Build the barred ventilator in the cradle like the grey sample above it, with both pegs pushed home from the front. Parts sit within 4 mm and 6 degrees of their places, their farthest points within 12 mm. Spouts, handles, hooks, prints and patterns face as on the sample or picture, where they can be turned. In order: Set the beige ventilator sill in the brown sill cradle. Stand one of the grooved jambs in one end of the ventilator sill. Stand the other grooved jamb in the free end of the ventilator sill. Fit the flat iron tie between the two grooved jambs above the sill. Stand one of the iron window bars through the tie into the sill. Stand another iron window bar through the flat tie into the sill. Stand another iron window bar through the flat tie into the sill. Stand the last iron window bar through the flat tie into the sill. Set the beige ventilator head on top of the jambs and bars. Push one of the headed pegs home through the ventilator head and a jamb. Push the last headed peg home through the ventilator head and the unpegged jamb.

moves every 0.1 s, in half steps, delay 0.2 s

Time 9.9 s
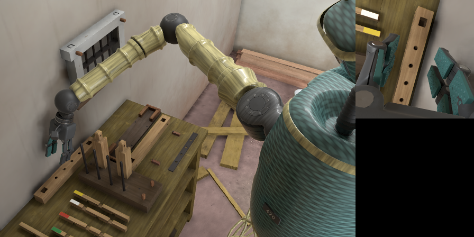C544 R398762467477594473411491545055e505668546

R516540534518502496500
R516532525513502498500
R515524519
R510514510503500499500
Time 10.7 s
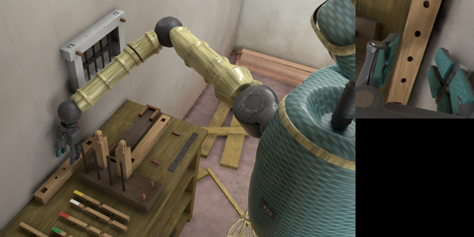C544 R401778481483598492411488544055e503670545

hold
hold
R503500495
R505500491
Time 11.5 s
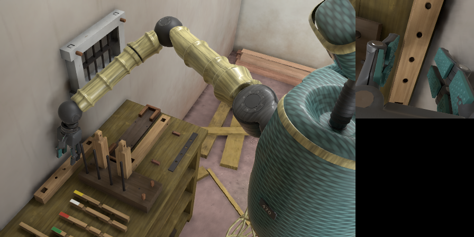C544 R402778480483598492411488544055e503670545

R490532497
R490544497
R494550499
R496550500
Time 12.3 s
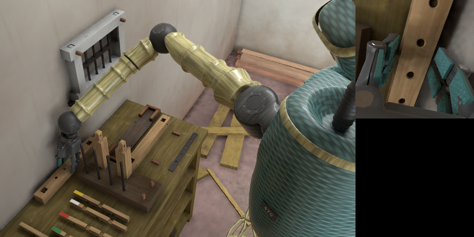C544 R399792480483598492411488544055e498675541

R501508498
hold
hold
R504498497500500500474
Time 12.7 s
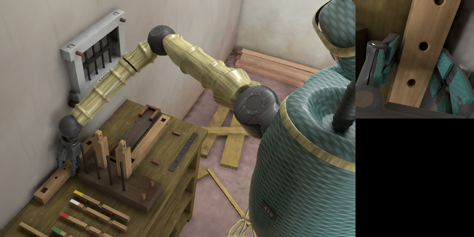C544 R399796480483598492411488544055e496677540

hold
hold
R502502496
hold
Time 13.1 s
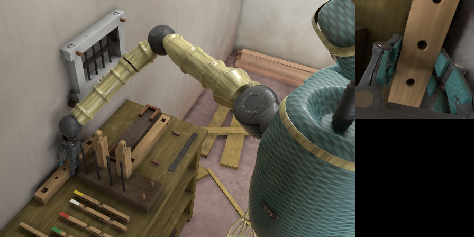C544 R399796480483598492411488545044e496676540

hold
R501480498
R501454498
R504426497
R509406496500502500500
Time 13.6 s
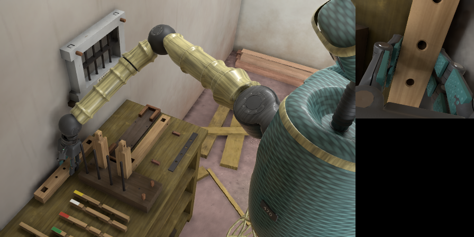C544 R399793480483598492411488544044e497676540

R514392499500504500500
R522388498500504500500
R530388498500506500500
R537390499501508498500e540456519
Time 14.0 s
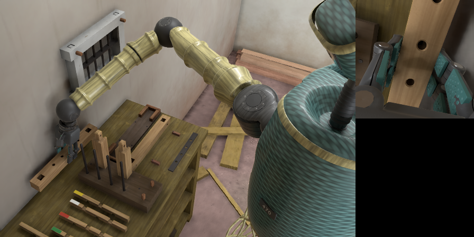C544 R401773481482598492412488546044e503670545

R542392502499508497500e539450516
R549394506499510497500e547456518
R555396511499510497500
R559400520497508496500
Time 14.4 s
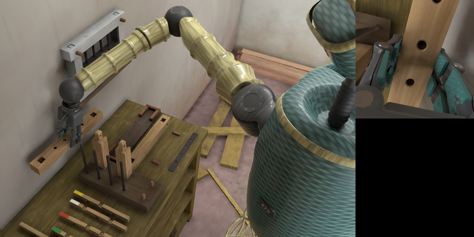C544 R408751482482598494415488551044e513661550

R567416536498506495500
R568434550498504495500
R566466567497504496500
R563502581497502496500
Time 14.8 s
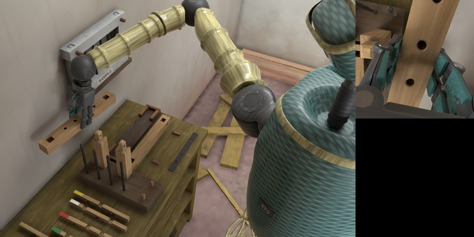C544 R421731489484599494418490556044e528652555

R551534586497500496500e561474510
R539558584497498496500e542482507
R530576580498496495500
R527584576500494496500
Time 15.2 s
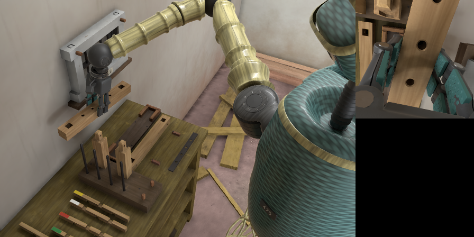C544 R434733506486599491418493556044e546644559

R526588571499492497500
R527592564499492497500
R531594557499492497500
R536594551499492497500
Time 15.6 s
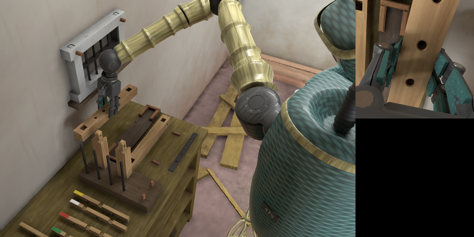C544 R440751521489599489415496552044e551643560

R547590543499492497500
R555586536499492497500
R562576524499494497500
R566562513
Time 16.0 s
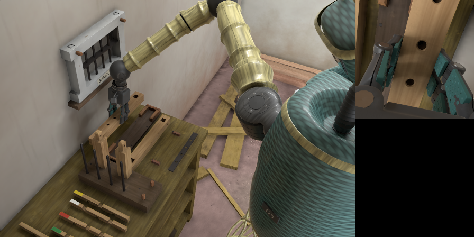C544 R448772532492599487412499547044e551646560

R558540502501498498500
R546520495
R527504492
hold
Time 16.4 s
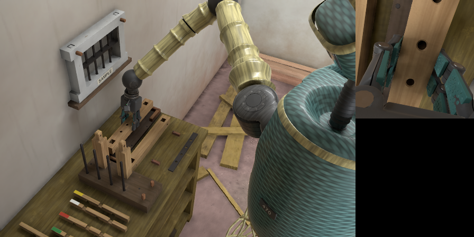C544 R460785536493599486410500545044e553645560

R506492489
hold
hold
hold
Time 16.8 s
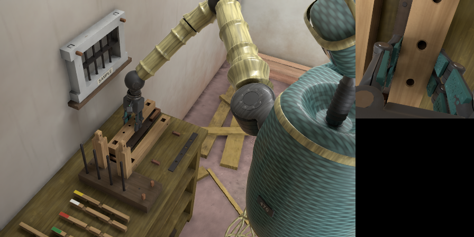C544 R462785536493599487410500544044e555643560

R505498496
hold
hold
hold
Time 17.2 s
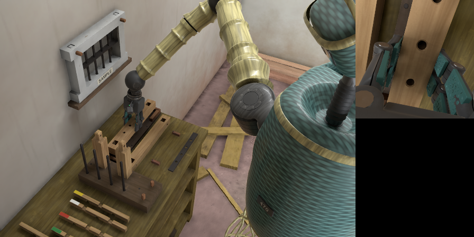C544 R462785535493599487410500544044e556643560

R504512497
R504524497500502500500
R502528496
R501528498
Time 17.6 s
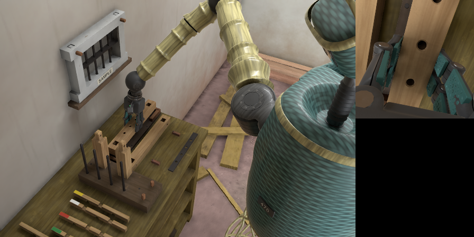C544 R463786535493599487411500545044e555643560

R503530499
R504532497
R502520496
R502508496500500500500
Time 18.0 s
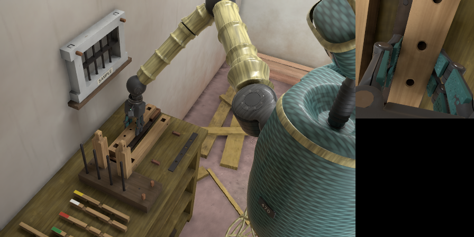C544 R462792535492599487411499545044e552646560

hold
hold
R502504496497500501512
R502504496
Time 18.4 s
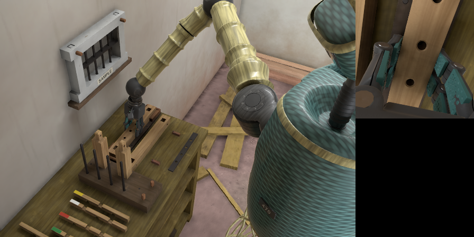C544 R462793535493599488411499545044e549647560

hold
hold
hold
hold
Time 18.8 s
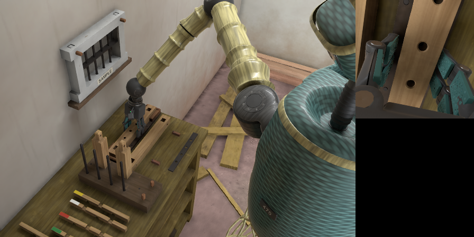C544 R462794535493599487411499545056e549647560

hold
hold
R500504500
R499504502
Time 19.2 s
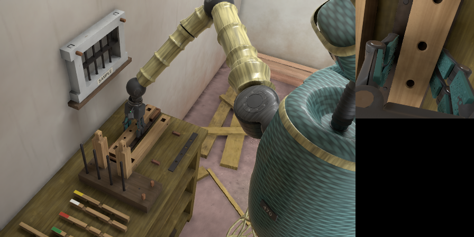C544 R462794535492599487411499545056e549648560

hold
hold
R502498496
R502478496
R502456496
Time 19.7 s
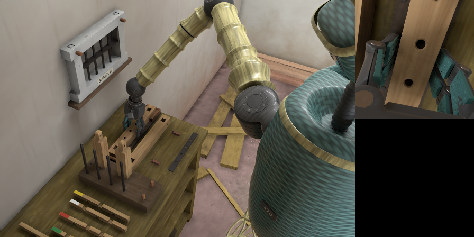C544 R462794536493599487411499545056e549648560

R504436493
R503426486497500501478
R503414465490500506500
R503410443482500508500e557512508
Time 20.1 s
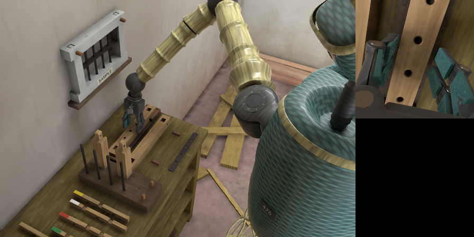C544 R462786536493599487411499545056e554644560

R504414425476500510500
R502422415476500512500
R502430408476500512500
R499436404474500511500
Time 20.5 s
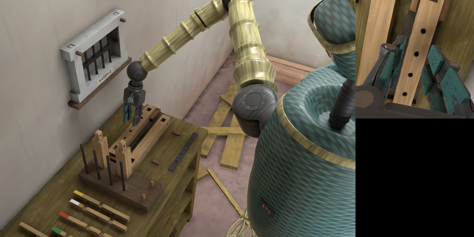C544 R462768526487596475411499545034e568641561

R499440404474500511500e528552511
R499442404473498513500
R497444403470498513500
R498446406471498512500
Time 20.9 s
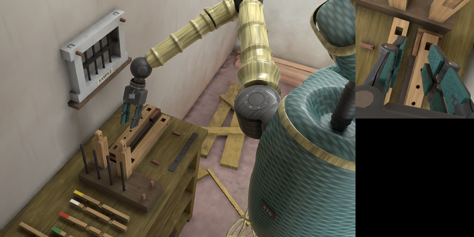C544 R463753506479589459411500545034e578644561

R496452414474500511500
R494456426476500510500e508550506
R494468447483498507500e506540506
R494480469e496518503
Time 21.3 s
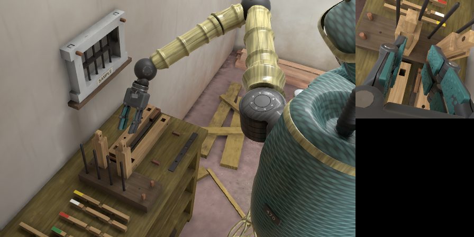C544 R464740485472577443410500544034e582651562

R496494486496500500500e499506502
hold
R504498493
hold
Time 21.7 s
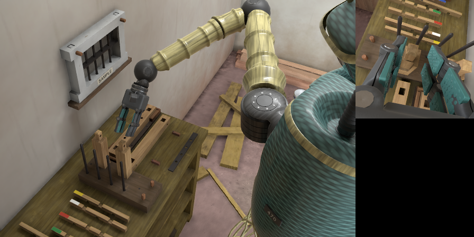C544 R463735477470572437410501544034e582656563

hold
hold
R503498495
R503496495
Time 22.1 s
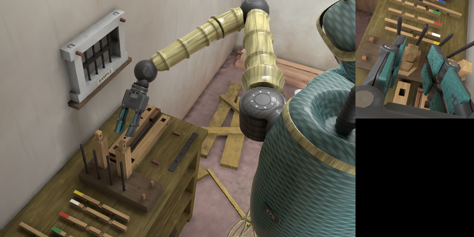C544 R463735476470572437410501544034e583655563

R501498498
hold
hold
R493516492
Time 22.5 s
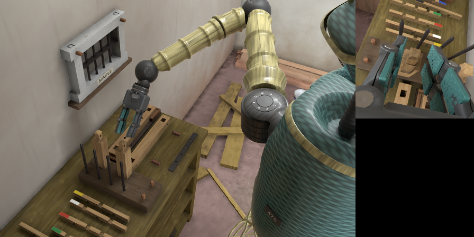C544 R464734475470572437410501544034e583655563

R491526475
R488532464
R488532464
R489530469
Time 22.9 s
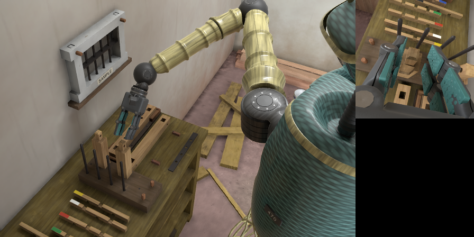C544 R462737474470572437410501544034e579655563

R491526475
R494516486
hold
R500500500
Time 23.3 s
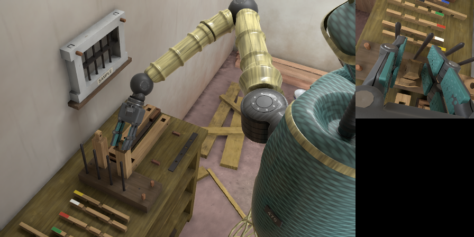C544 R459744467470572437410501544034e569655563

R502498496500500500466
hold
hold
hold
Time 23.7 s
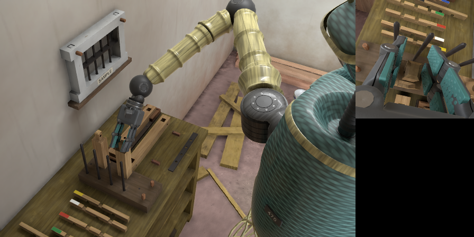C544 R459745467470572437410501544030e568655563

hold
R500498500
hold
hold
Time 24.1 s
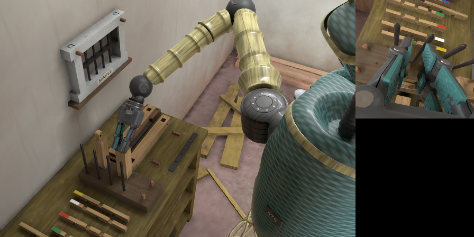C544 R459745466470572437410501544018e568655563

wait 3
R501500503
R500498504
hold
hold
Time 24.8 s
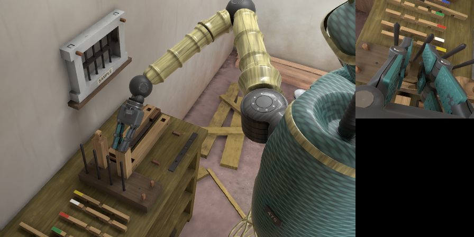C544 R459745466470572437410501544018e568655563

R501480498
R501460498e518496501
R501448503e527496501
R500444509e530498500
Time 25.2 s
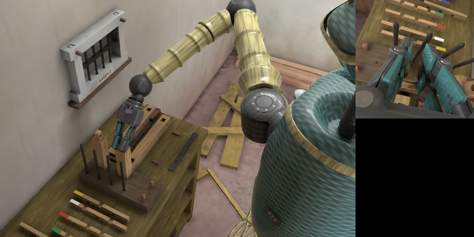C544 R459743467470572437410501544018e569655563

R493444530
R486448556
R480468575
R477490581
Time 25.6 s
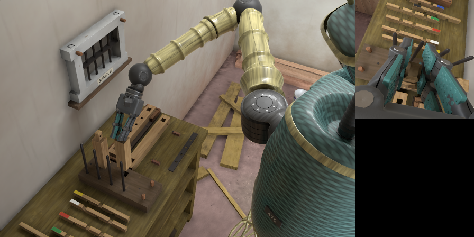C544 R458732470470572437410501544018e575655563

R474508574500502500500e508524502
R470516564e496524503
R472520553
R475522546
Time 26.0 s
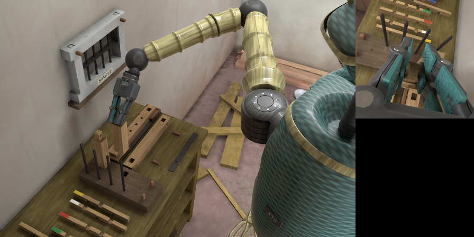C544 R453728487470571437410501544018e580659564

R478520536
R482514529
R485510519
R491508513
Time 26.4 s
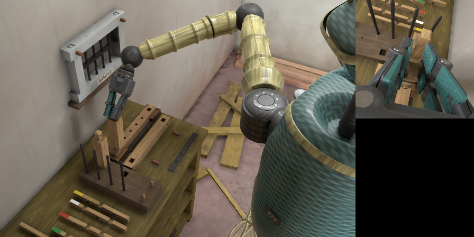C544 R447733497470571437410501544018e577662564

hold
hold
hold
hold
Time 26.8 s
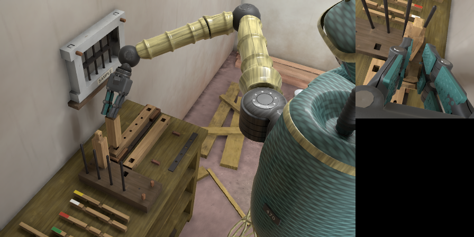C544 R445735501470571437410501544018e576663564

R504496493
hold
R504494488
hold
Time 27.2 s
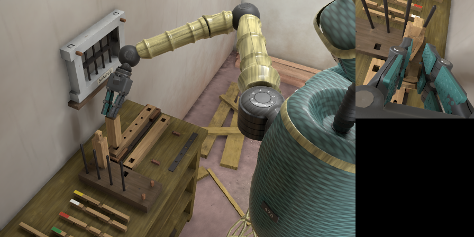C544 R445735501470572437411501545018e576662564

R504498493
hold
hold
R502500496
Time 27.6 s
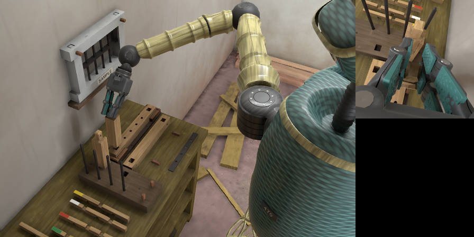C544 R445735500470572437410501545018e577661564

R501508498
R500516500
R500518500e486522501
R500518500e486520501
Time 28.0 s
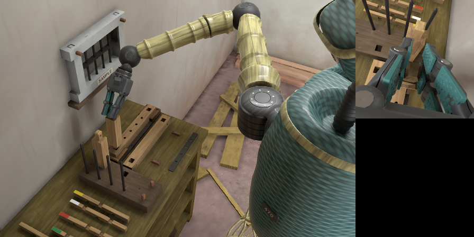C544 R445735500470572437410501545018e576662564

R500520500e490516502
R500522500e484512500
R500526500e490516502
R499526502
